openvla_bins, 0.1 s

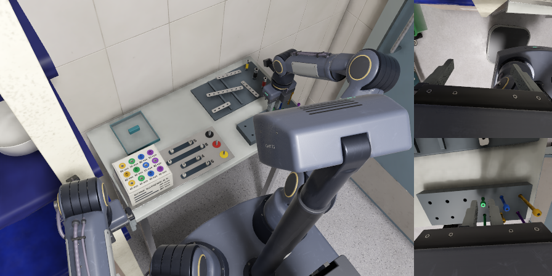R 240 -114 1301, -4 54 84, 84 -43 32, 20. L -226 228 819, -4 54 84, 85 -42 31, 110. Base. Camera 1944, 4 -54 -84

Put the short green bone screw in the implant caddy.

128 128 128 128 128 128 0 128 128 128 128 128 128 255 128 128 128
